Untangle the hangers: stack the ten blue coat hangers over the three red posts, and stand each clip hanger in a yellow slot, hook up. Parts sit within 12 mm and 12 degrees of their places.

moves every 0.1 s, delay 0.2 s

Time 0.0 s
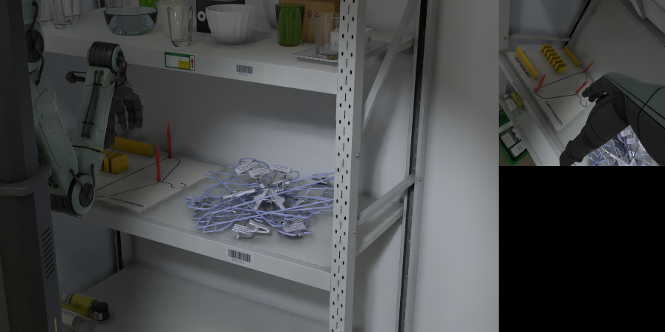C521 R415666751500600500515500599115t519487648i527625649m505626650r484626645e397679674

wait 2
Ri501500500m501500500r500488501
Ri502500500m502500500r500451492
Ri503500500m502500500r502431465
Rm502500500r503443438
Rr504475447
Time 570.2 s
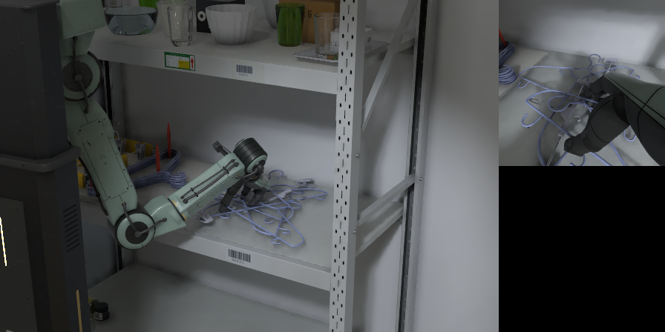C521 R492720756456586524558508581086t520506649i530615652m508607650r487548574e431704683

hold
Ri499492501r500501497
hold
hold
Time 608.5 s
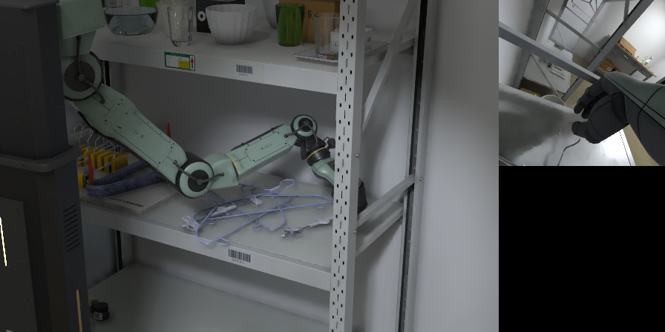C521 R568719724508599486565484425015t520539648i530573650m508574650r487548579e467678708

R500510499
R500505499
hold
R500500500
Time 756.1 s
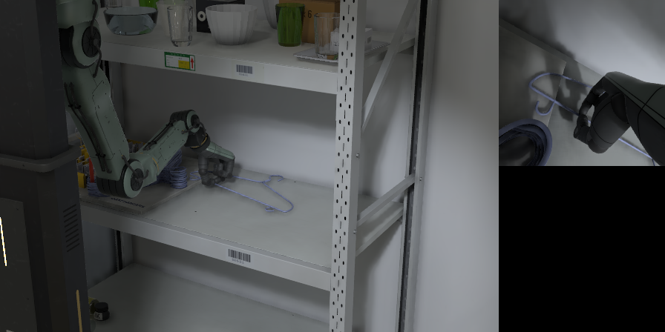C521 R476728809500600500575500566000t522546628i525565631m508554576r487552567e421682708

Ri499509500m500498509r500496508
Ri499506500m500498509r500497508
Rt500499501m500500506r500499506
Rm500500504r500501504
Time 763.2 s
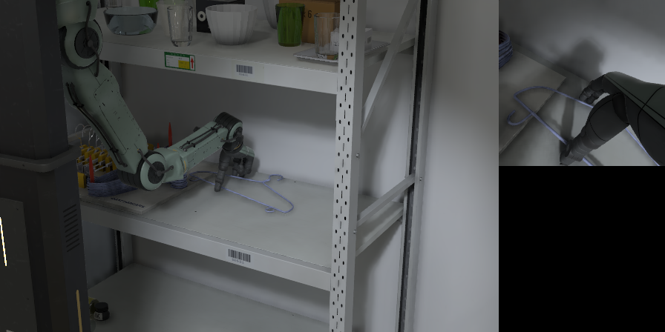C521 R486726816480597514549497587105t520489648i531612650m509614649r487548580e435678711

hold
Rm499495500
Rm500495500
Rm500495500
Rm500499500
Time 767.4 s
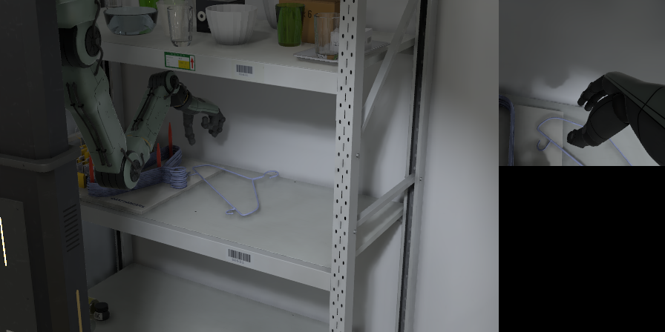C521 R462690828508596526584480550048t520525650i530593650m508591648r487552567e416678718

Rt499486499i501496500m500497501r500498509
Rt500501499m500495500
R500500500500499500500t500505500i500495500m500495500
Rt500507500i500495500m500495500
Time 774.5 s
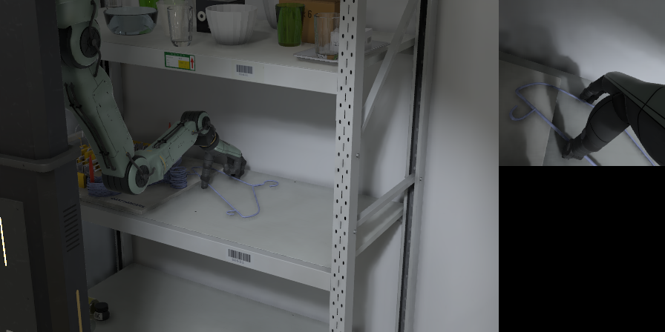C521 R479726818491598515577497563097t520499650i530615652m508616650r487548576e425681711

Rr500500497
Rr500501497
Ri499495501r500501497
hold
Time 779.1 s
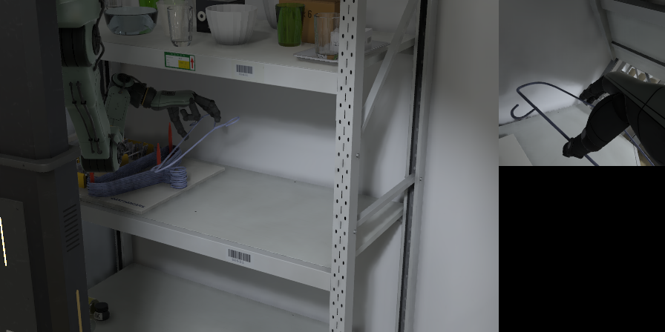C521 R463682819555583506583445490096t519501650i530615652m508616650r486552568e405671732

R481500512502504509500
R479503514502503512500
R478504515503503513500
R478504515503503513500
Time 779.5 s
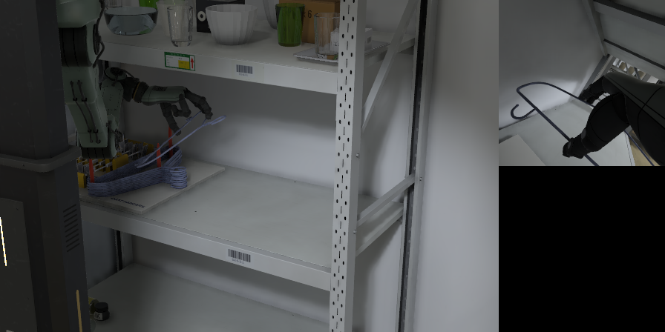C521 R455682824549587505586453480096t519501650i530615652m508616650r486552568e403664740

R478504515503503513500
R478504515503502513500i500494501m500484499
R478504514503502513500
R478504514503502513500
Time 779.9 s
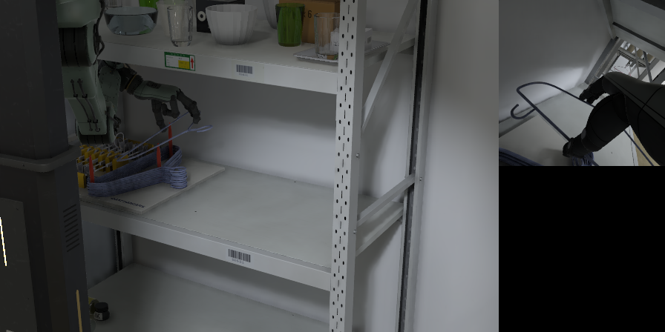C521 R445684831532594507592471474096t519501650i530615652m508616650r486552568e401657747

R479504514502502513500
R480504514502503513500
R482504513503503512500
R485503510502502510500
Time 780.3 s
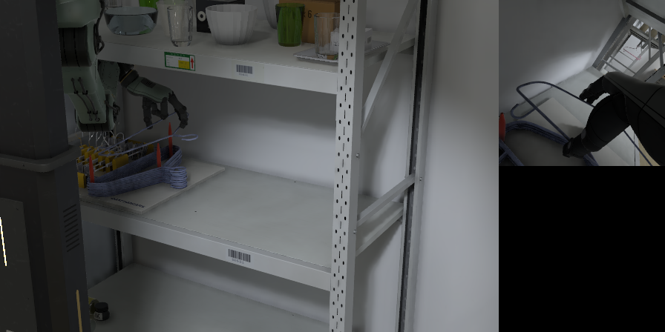C521 R434686837514599510595490470096t519500650i530615652m508616650r486552568e401650753

R490501506501501506500
R496500503501500503500
R499500501
hold
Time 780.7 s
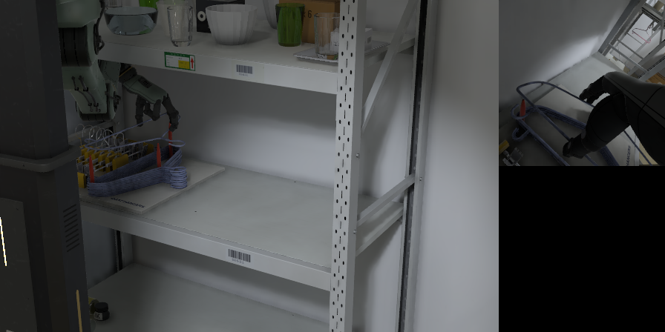C521 R428688841502599513594502467096t519500650i530615652m508616650r486552568e401646756

hold
R500504499
R500508499501499500500
R500512500
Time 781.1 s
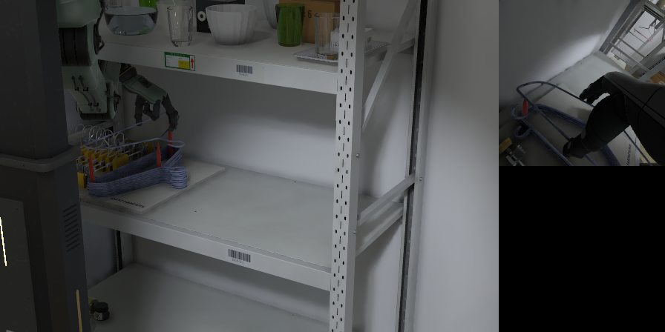C521 R428688841502599513594503467096t519500650i530615652m508616650r486552568e401647755

R500514500
R500515500
R500515500
R500514500500500499500
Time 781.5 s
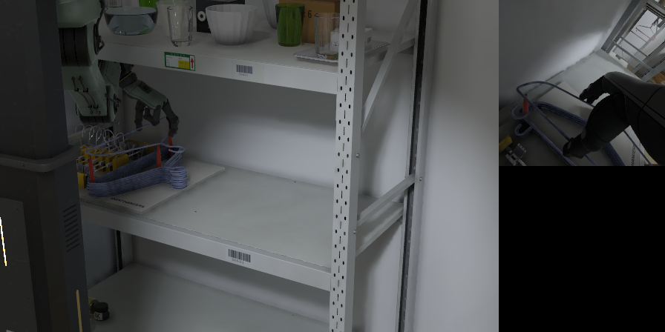C521 R428694841502599514595503468096t519500650i530615652m508616650r486552568e401649754

R500515499
R500517500498500497500
R499519501497500495500
R498519502497500494500
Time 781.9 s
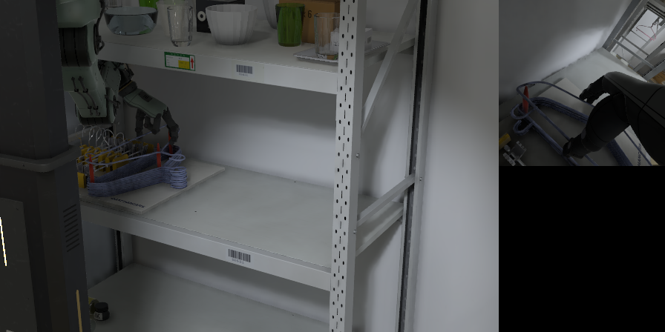C521 R428701841503599513595501468096t519500650i530615652m508616650r486552568e400648754

R499519501496500494500
R499514501497500496500
R499508500498500497500
R499504500
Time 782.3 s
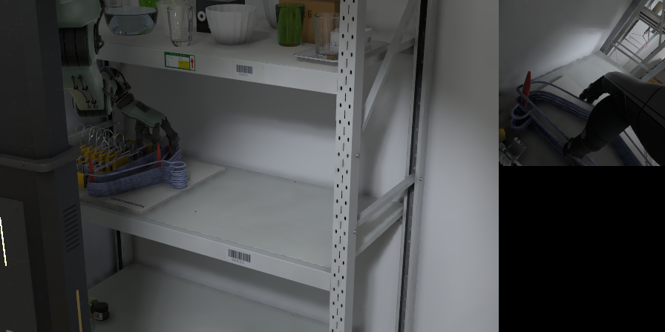C521 R428709841512599507594491468096t519500650i530615652m508616650r486552568e398641759

R500501500
hold
hold
R500502500
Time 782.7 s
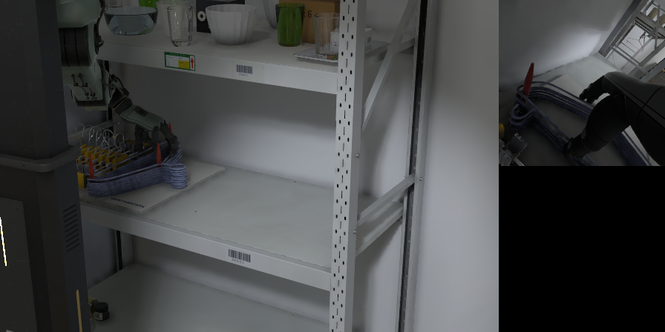C521 R428711842514599506594489468096t519500650i530615652m508616650r486552568e397639760

R500503500
R500502500
hold
hold
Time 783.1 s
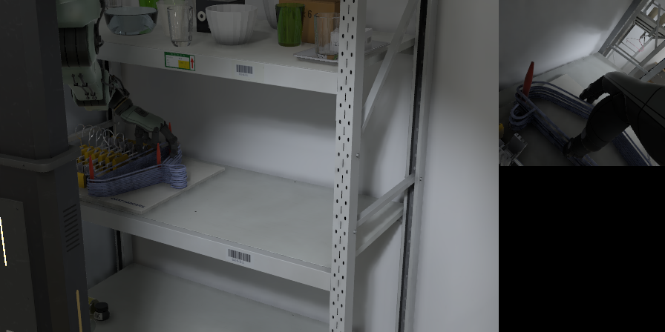C521 R428712842514599506594489468096t519500650i530615652m508616650r486552568e397638761

hold
Rt500510501i500497501m500492500
Rt501500500i500499500m500499500
Rt500499500i500501500m500501500
hold
Rt500500501i500501500m500501500
Ri500501500m500501500
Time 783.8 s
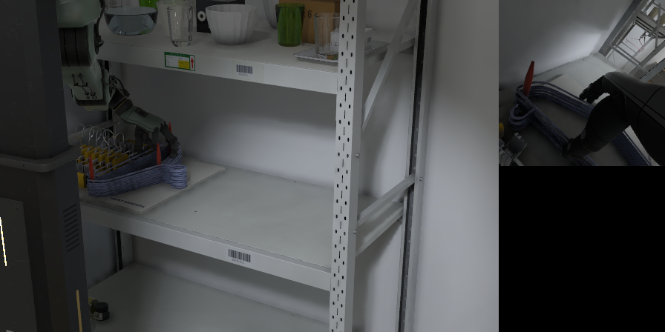C521 R428712842514599506594489468100t520498649i531616652m508618650r486552568e397638761

Rt500496500m500505500r500500501
Rt500491498i500505499m500507500r500498505
Ri500507498r500499506
Rt500494498i500506498r500499506
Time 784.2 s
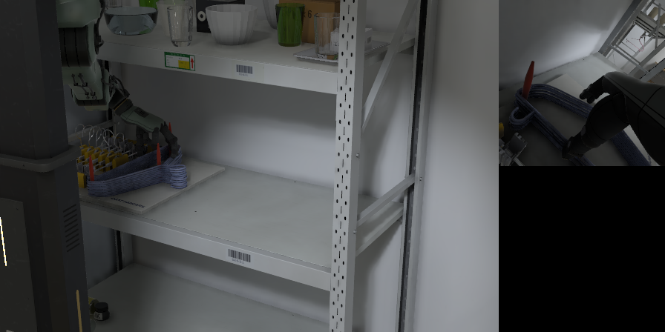C521 R428712842514599506594489468105t519495650i531617652m508621650r486552568e397638761

Ri500504499r501499506
Rr501498505
Rr500498504
Rr500499502
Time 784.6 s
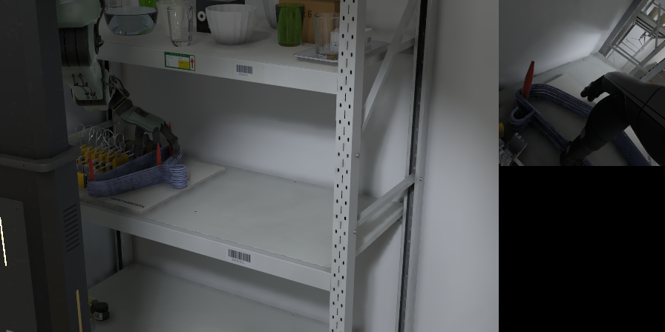C521 R428712842514599506594489468115t519488648i531624649m508625650r486550577e397638761

hold
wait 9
R500498500
R500494499
R500486499
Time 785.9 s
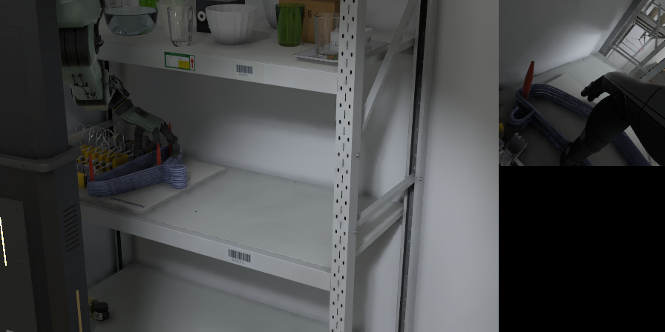C521 R428712842514599506594489468115t519487647i531625649m508625650r487548580e397638761

R500475500
R500468500
R500467500
R500473500
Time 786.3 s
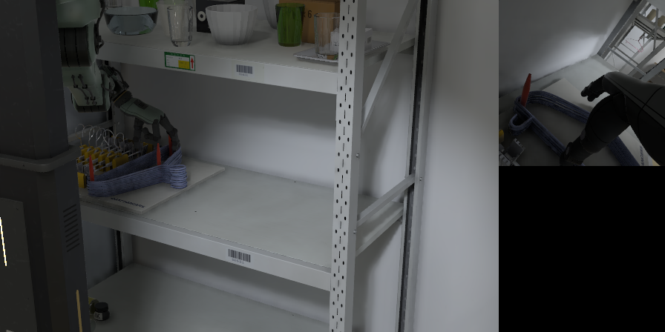C521 R428702841513599507594489468115t519487647i531625649m508625650r487548580e397642758

R500483500
R501492500
R501497500
hold
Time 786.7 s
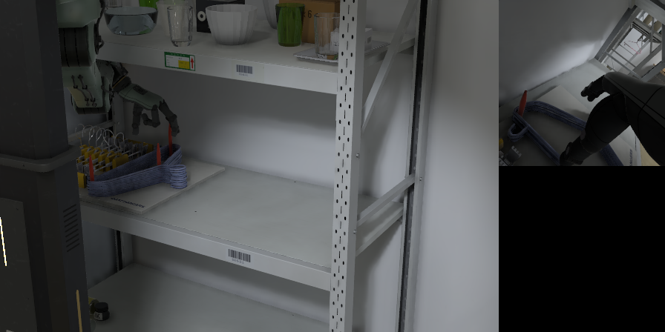C521 R428693841513599506594489468115t519487647i531625649m508625650r487548580e397643758

hold
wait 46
R502499498500499500500
R505497495500498500500
R510495489500496500500
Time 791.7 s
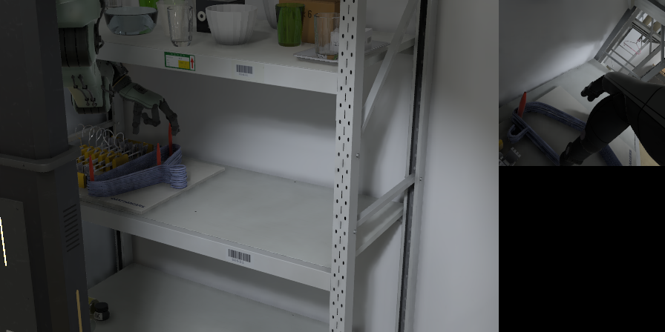C521 R428693841513599506594489469115t519487647i531625649m508625650r487548580e397643757

R515492484501495501500
R517492481501494501500
R520492478500493500500
R523492475500492500500
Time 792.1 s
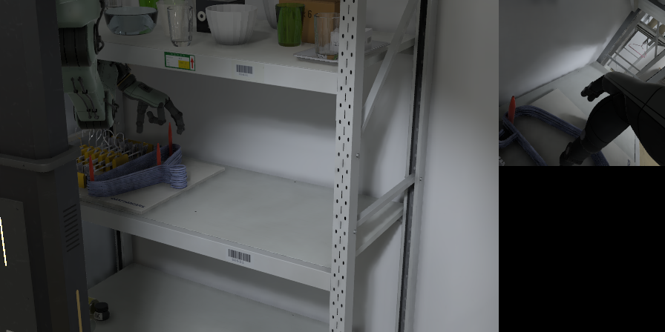C521 R434690835512599509597491476115t519487647i531625649m508625650r487548580e401654749

R526495472500490501500
R529500469500489501500
R530503468500489500500
R529504469500490500500
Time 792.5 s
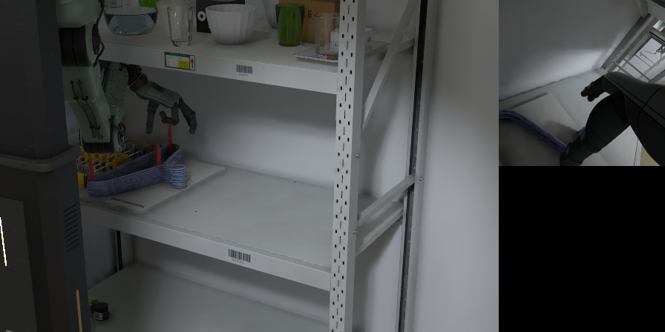C521 R445688823509599511599492491115t519487647i531625649m508625650r487548580e407668736

R528504470501490501500
R527504471501490501500
R527504471500491500500
R527504471500491500500
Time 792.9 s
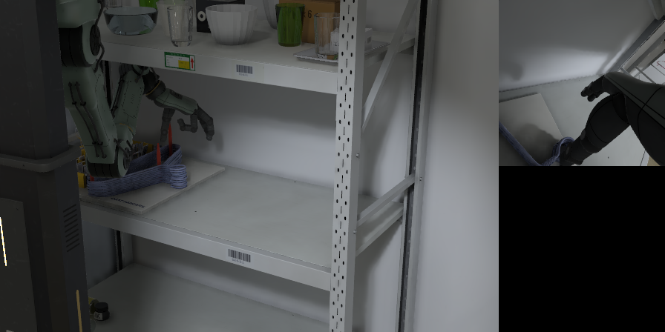C521 R458689809506599513600493507115t519487647i531625649m508625650r487548580e413677721

R520503478500493501500
R511502488500496500500
R504501496
R501500500500500500500
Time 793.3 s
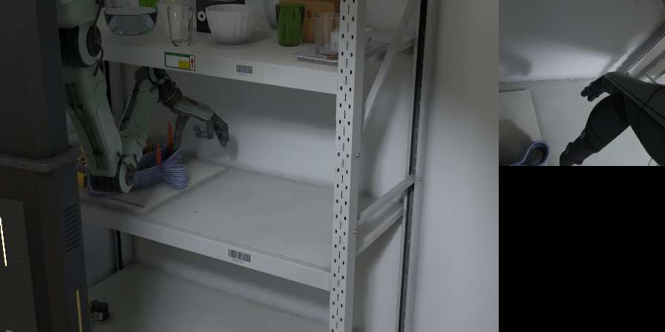C521 R466691800504599514598494518115t519487647i531625649m508625650r487548580e416682712

R500500500
hold
hold
hold
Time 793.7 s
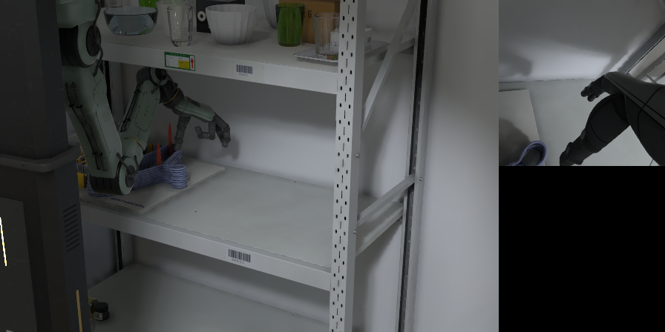C521 R467691799504599514598494518115t519487647i531625649m508625650r487548580e416682711

hold
hold
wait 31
R504500497500499500500
R511500493
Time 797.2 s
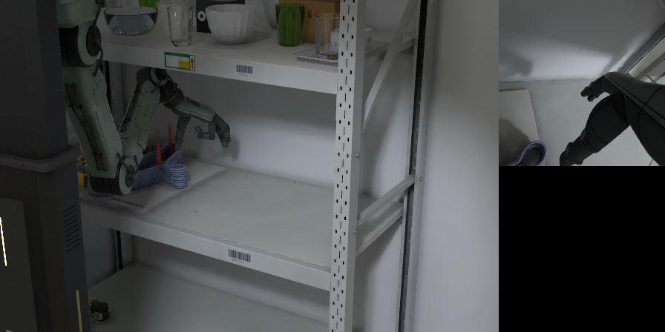C521 R466691799504599514598494518115t519487647i531625649m508625650r487548580e416682711

R525500485500497500500
R537500477500495501500
R544500472501494501500
R545500472501494500500
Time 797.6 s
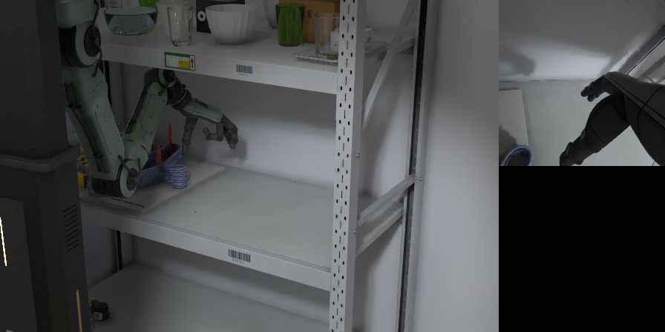C521 R477691793502599514597495523115t519487647i531625649m508625650r487548580e420683707

R543500473501494500500
R542500473500495500500
R543499473500495500500
R544499472501494500500
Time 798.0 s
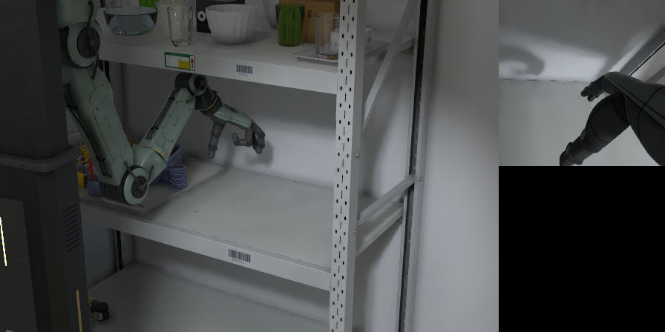C521 R496691781500599515595495532115t519487647i531625649m508625650r487548580e427684701

R544500472501494500500
R541500474500495500500
R528499483500497500500
R514500491
